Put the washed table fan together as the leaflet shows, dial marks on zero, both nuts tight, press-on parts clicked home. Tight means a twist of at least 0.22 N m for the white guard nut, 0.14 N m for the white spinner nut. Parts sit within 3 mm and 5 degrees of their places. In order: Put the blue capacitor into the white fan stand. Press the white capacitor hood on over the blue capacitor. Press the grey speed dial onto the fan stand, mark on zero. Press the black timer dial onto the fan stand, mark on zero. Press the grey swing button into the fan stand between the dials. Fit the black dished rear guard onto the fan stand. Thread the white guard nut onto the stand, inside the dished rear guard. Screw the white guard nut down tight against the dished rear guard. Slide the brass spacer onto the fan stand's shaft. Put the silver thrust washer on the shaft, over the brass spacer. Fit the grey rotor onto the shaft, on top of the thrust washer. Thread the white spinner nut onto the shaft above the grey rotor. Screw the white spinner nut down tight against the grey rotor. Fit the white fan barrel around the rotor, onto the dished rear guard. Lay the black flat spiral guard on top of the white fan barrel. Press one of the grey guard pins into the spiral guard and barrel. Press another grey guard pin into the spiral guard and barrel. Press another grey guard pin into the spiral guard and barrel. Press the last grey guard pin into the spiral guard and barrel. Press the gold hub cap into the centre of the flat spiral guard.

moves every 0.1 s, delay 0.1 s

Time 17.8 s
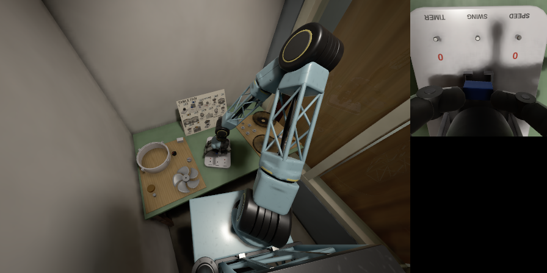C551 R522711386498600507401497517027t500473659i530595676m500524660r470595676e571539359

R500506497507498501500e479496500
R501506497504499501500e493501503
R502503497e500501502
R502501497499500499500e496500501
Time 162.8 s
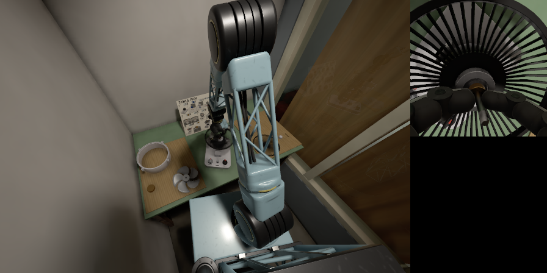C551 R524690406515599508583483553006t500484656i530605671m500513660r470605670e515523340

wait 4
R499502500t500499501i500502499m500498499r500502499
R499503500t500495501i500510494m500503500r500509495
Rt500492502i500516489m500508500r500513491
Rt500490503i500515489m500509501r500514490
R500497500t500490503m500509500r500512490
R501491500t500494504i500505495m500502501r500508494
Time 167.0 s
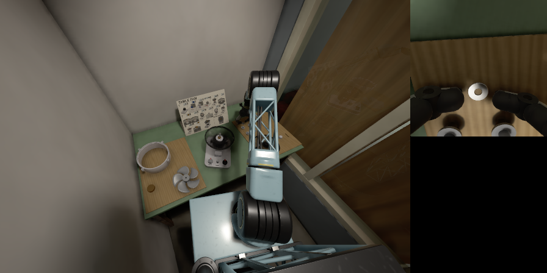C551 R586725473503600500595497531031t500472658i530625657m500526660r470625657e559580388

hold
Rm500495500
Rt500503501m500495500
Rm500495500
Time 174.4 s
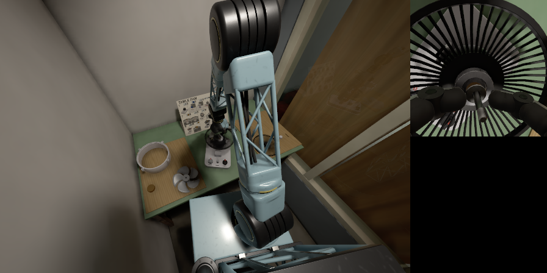C551 R525689406514599510583483553026t500473658i530618663m500522661r470617663e516522338

Ri500505496m500501499
Rr500502498
Ri500505496
Ri500502498r500502498
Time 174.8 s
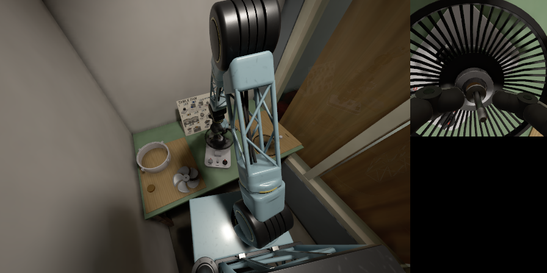C551 R525689406514599510583483553030t500472658i530623659m500525660r470623658e516522338

Rr500504496
R500495500i500501499
R500489500t500499500m500502500
R499477498t500495500m500506500
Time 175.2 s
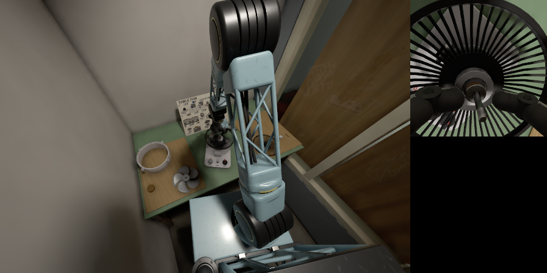C551 R525689406514599510583483553030t500472658i530622659m500525660r470622660e516522338

R495469494500501500500t500492500m500509500r500503497
R482472480499504501500t500491502m500509502
R469482465498507502500
R460497456498509502500m500503502
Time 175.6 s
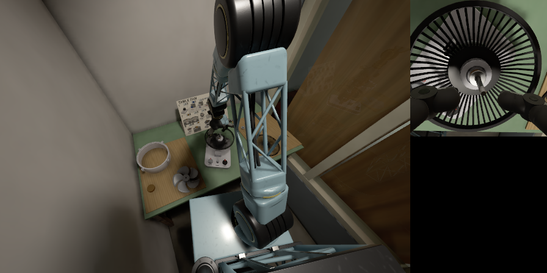C551 R521678403513599510584484551044t500466658i530623658m500533660r470621660e518516328

R457508452498509502500
R455516451498510502500
R455516451498510503500r500503497
R456516451498510504500
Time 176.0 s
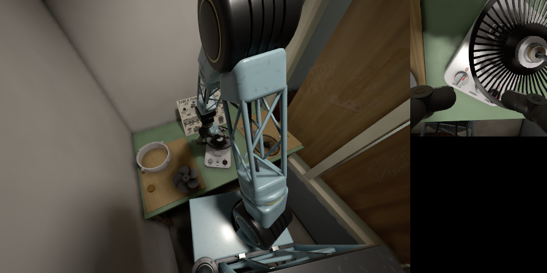C551 R504680384512599506591487540051t500462660i530623658m500536662r470621660e511514319

R457515451498509504500
R457516451498509503500r500503497
R456516450498510503500e480504490
R457517451498510504500
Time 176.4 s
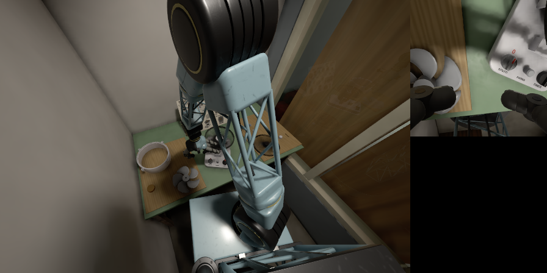C551 R486686364508600503596491527051t500462660i530623658m500536662r470620661e502514313

R459521454499509504500r500503497
R467532464499507503500
R477541474499505502500r500503497
R489540488r500507494
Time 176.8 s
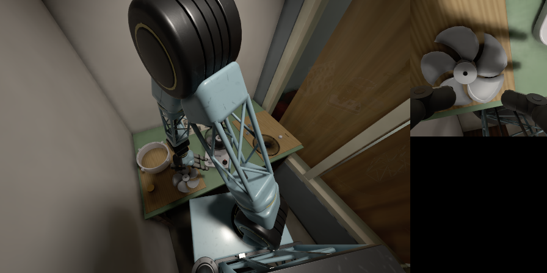C551 R469696345505600501599495514051t500462660i530623658m500536662r470618663e490519310

R497530496
R500516500
R500506501
R500500500500500501500r500501499
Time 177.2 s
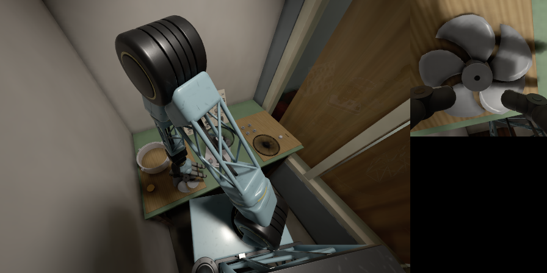C551 R467709342504600500599496512051t500462660i530623658m500536662r470624658e480527317

hold
hold
hold
R501511501500502500500
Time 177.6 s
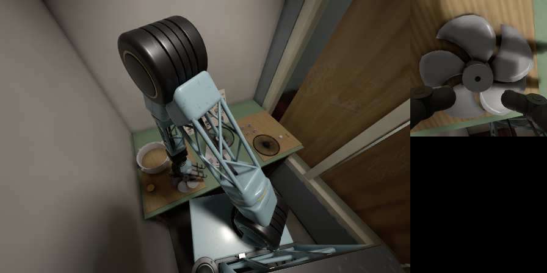C551 R466709342503600500599497512051t500462660i530623658m500536662r470625657e481527318

R501520501500503500500
R500523501500503500500
R500518500500501501500
R501515499
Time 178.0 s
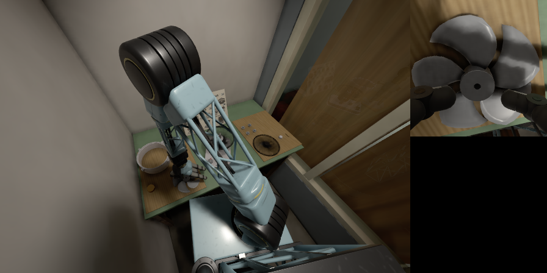C551 R467715342503600500600497509051t500462660i530623658m500536662r470625657e477532323

R500512501
R500507500
hold
hold
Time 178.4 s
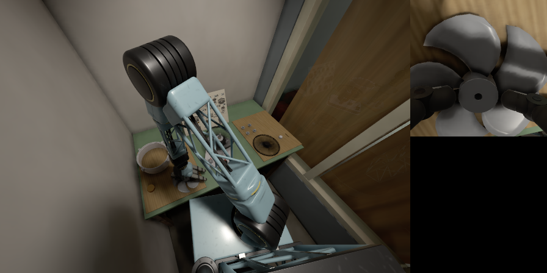C551 R467720342503600500600497509050t500462660i530623658m500536662r470625657e475536327

Rt500502498i500501499m500498498
Rt500505498m500495498
Rt500508498m500491498
Rt500511499i500502498m500489500
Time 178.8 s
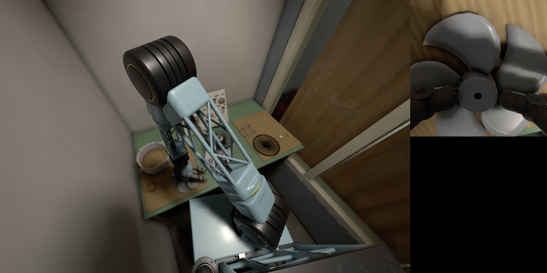C551 R467720342503600500600497509045t500465659i530623659m500533660r470625657e475536328

Rm500495500
Rt500502500m500499500
Rt500504498i500501499m500494497r500498502
Ri500499501r500496503
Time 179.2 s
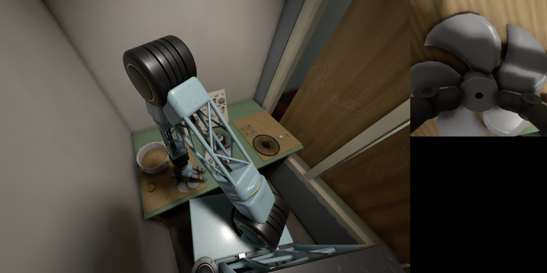C551 R467720342503600500600497509037t500469659i530622659m500530661r470625657e475536327

Ri500498502r500495504
Ri500498502r500496503
Rt500504498r500494505
hold
hold
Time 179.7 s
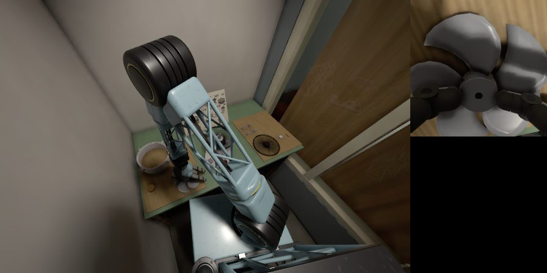C551 R467720342503600500600497509037t500469659i530619662m500529660r470619662e475536327

R500497500
R500491501
R501478501t500504498i500499500
R502465502t500505498i500499501m500494497r500499501
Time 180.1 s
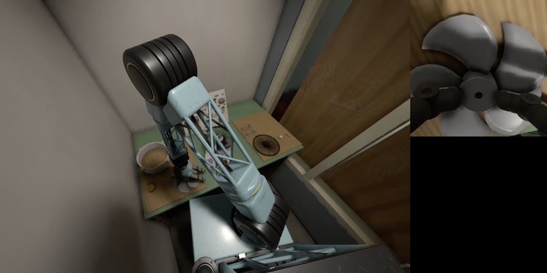C551 R467718342503600500600497509036t500469658i530618663m500529660r470615665e476535326

R505452506500499500500i500499501m500493497r500498501
R510446510500498500500t500506498i500500499m500492497
R518445518500496500500i500499500m500491497r500498501
R525447526499494499500t500507497i500498501m500490496r500495503
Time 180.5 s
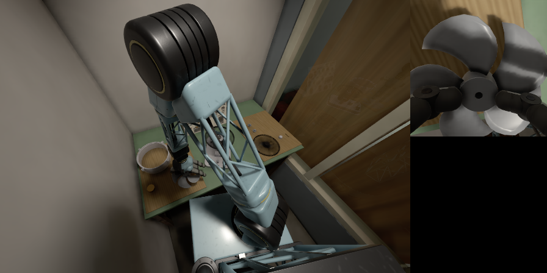C551 R469701344502600501599498510036t500470658i530616665m500529660r470613667e488521314

R531454535499492499500i500492505m500489496r500493504
R536461541500491499500t500508496m500488495r500492505
R540469544500491500500i500492505r500493504
R542473547500491500500t500509496i500492505m500487494r500493504
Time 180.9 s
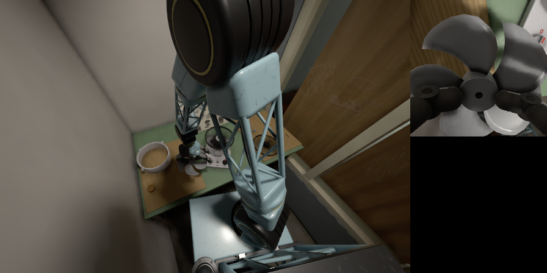C551 R480681357502600500598498521036t500470658i530609669m500529660r470607670e507511308

R543476548500490500500i500492505m500486494r500493503
R543477548500490499500i500492504m500485494r500494503
R543477547500490499500
R542477547500490500500r500497502
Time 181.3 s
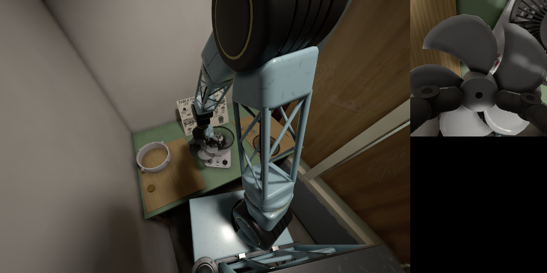C551 R498671376501600500594499534036t500470658i530600674m500529660r470599674e519509310

R542477547500490500500i500497501r500497501
R542477546500490500500
R538487542500491499500
R532500535500493499500
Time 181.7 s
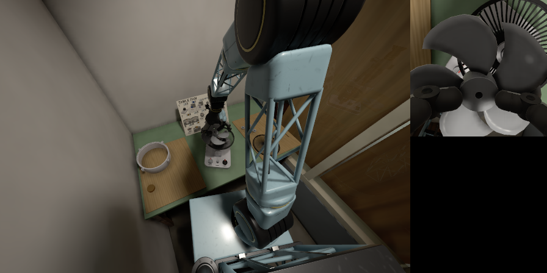C551 R515661395501600500588500548036t500470659i530596676m500529660r470595676e526509315

R520514522501495499500
R508520509501498500500
R501516500
hold
